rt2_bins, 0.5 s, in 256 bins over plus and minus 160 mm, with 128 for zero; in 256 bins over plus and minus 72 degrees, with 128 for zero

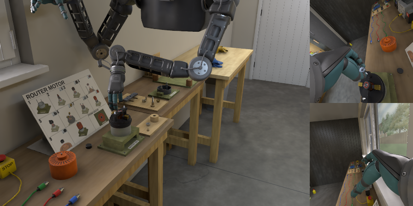R 475 -318 1426, 56 55 -62, 83 -40 39, 96, tips 15 -12 123, 21 106 124, 4 106 125, -13 107 122. L 420 -86 1044, 1 0 -100, -87 -49 0, 13, tips 15 -31 125, 23 -59 125, 6 -58 125, -10 -43 56. Base. Camera 1327 596 1548, -81 -43 -40, -47 88 -1

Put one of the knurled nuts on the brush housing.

0 128 128 128 128 128 128 0 128 128 128 128 128 128 128 128 128 128 128 128 128 128 126 128 128 129 255 128 128 128 128 128 128 128 128 128 128 128 128 128 128 128
